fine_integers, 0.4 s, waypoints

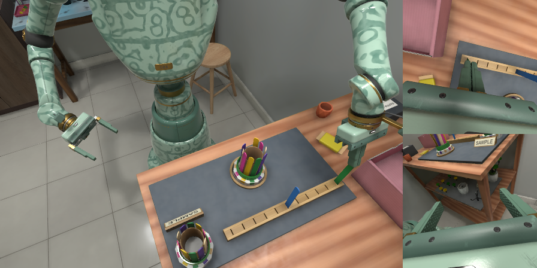R 324 -241 847, 50 80 -33, 83 -55 -6, 110. L 556 485 955, 36 11 -93, 29 -96 1, 0. Base. Camera 803 70 1495, -59 4 -81, 12 99 -4
32414,-24107,84718,-19305,-9854,-13223,11000,55610,48518,95482,-29998,-4507,-5887,43,0,0,0

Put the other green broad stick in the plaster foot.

32404,-24108,84722,-19303,-9856,-13226,11000,54524,48017,99826,-29560,-5950,-5797,41,-4,3,0
